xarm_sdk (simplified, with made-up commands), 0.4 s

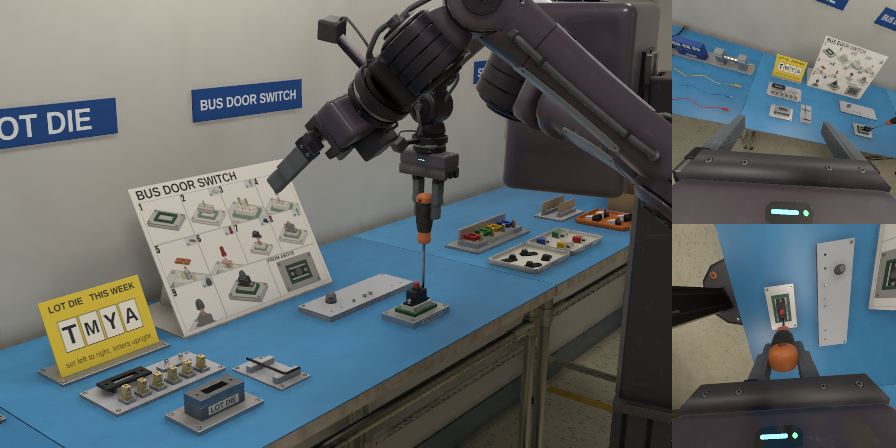R 354 -188 1111, 1 0 -100, 96 -28 1, 31. L 255 463 1328, 73 -23 -64, -16 -97 16, 110. Base. Camera -199 1287 1510, 44 -86 -26, -89 -46 0
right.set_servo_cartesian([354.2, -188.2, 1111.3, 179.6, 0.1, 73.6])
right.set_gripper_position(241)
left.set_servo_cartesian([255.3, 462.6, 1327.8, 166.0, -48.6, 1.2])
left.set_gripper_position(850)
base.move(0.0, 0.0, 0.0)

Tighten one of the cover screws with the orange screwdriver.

right.set_servo_cartesian([356.9, -187.1, 1104.8, 180.0, 0.4, 100.9])
right.set_gripper_position(168)
left.set_servo_cartesian([255.2, 462.9, 1327.8, 166.1, -48.7, 1.2])
base.move(-0.1, -0.1, 0.0)
